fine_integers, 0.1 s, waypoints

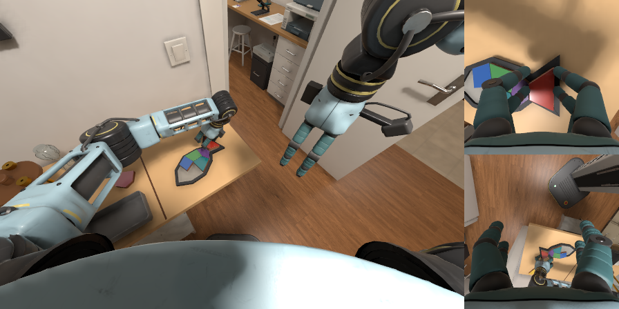R 317 -156 300, 0 0 -100, -78 63 0, 112, tips 19 -66 131, 19 66 131, -19 66 131, -19 -66 131. L 517 121 40, 8 39 -92, 82 -55 -16, 33, tips 19 25 131, 19 -25 131, -19 -27 131, -19 27 131. Base. Camera 123 1 571, 52 1 -85, 3 -100 0
31700,-15636,30038,13497,-28316,19,11170,1858,-6585,13116,1857,6570,13121,-1857,6573,13120,-1857,-6570,13121,51682,12066,4019,-24939,-12805,-3563,3322,1857,2486,13127,1857,-2457,13126,-1857,-2679,13128,-1857,2686,13138,0,0,0

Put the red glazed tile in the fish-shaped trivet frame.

31690,-15687,30038,13382,-28350,-16,11170,1858,-6583,13116,1857,6567,13122,-1857,6567,13122,-1857,-6567,13122,51731,12012,4043,-24945,-12812,-3572,3329,1857,2463,13185,1857,-2484,13132,-1857,-77,12228,-1857,180,12336,-5,-12,-5
